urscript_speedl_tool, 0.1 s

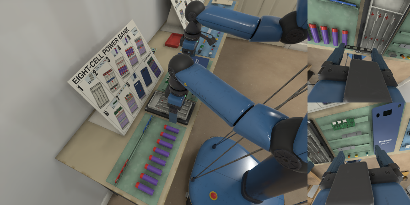R 133 522 643, 0 100 0, 42 0 91, 94. L 57 555 381, 0 100 -1, 42 1 91, 84. Base. Camera 626, -5 79 61, 100 7 0

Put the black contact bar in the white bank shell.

speedl(in_tool([0.000, 0.000, 0.000, 0.00, 0.00, 0.00]), a=5) # right
rq_move(0) # right
speedl(in_tool([-0.075, 0.120, 0.026, 0.00, 0.00, 0.00]), a=5) # left
rq_move(54) # left
set_base([0.000, 0.000, 0.00])
